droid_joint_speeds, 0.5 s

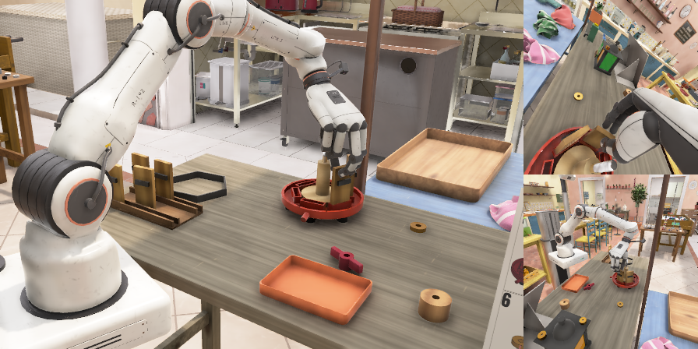R joints -16 40 69 -68 104 84, 711 41 140, 1 -1 -100, -7 -100 1, 18, tips 21 46 176, 34 85 178, 9 85 178, -14 61 80, -31 59 72. Torso joints 461. Base. Camera -152 -791 589, 56 74 -37, 80 -59 2

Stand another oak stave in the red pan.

[-0.14, -0.17, 0.00, -0.14, 0.51, -0.05, 0.81, 0.002, -0.004, 0.000, 0.000, 0.010, 0.000, 0.000, 0.010, 0.000, 0.001, -0.004, 0.017, 0.001, -0.006, 0.018, 0.000, 0.000, 0.000, 0.000]
